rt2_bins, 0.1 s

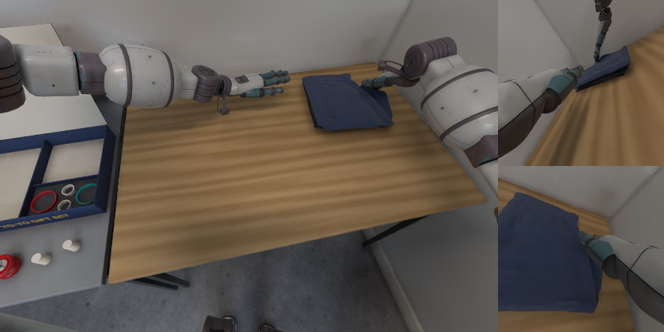R 867 -334 54, -22 3 -98, 97 -9 -22, 35, tips 72 128 91, 38 178 120, 6 189 126. L 821 79 54, 28 -32 -91, -60 68 -42, 35, tips 72 -128 92, 37 -177 120, 6 -190 126. Base. Head 10 58. Camera 184 12 646, 52 9 -85, 17 -98 0

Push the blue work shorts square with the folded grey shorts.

0 129 128 126 128 128 128 180 128 128 128 128 128 128 128 128 128 128 128 128 128 128 128 181 128 128 128 128 128 128 128 128 128 128 128 128 128 128
